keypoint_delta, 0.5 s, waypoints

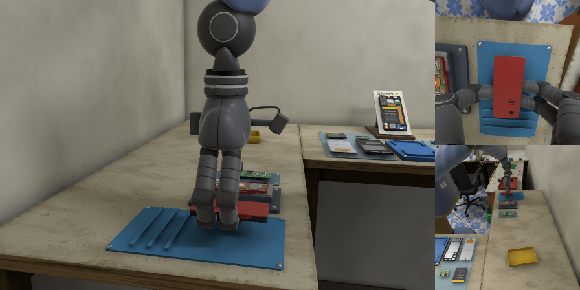R 12 223 496, 0 100 1, -19 1 -98, 41, tips 0 -33 158, 15 31 159, -15 31 159. Camera 251, 0 23 97, 100 -1 0

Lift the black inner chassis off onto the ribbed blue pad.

R500524495496500483503499513t500519491i500484494m500484494
